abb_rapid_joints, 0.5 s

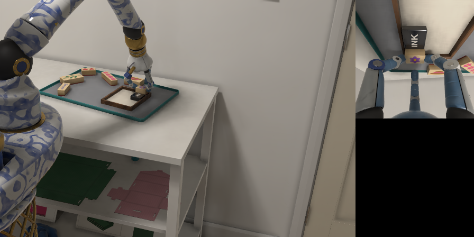R joints 29 48 11 92 -12 21 -62, 626 -197 833, 35 -7 -93, 62 77 18, 40, tips 0 -30 147, 26 16 147, -20 12 145. Torso joints 526. Base. Camera -1056 -677 1562, 88 18 -44, 23 -97 7
MoveAbsJ [28.6,47.7,11.2,91.9,-11.9,20.8,-61.5], vmax, fine, tool0;
g_MoveTo 40.0;
Set_thumb [0.0,-30.1,146.8];
Set_index [25.9,16.1,146.8];
Set_middle [-20.2,11.9,144.9];
Set_torso [526.0];
Set_base [0.0,0.0,0.0];

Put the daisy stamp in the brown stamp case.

MoveAbsJ [28.6,49.0,11.0,91.4,-12.1,20.0,-61.6], vmax, fine, tool0;
g_MoveTo 25.2;
Set_thumb [0.0,-25.4,145.5];
Set_index [21.0,9.5,144.9];
Set_middle [-20.0,11.9,144.9];
Set_base [0.1,0.0,0.0];
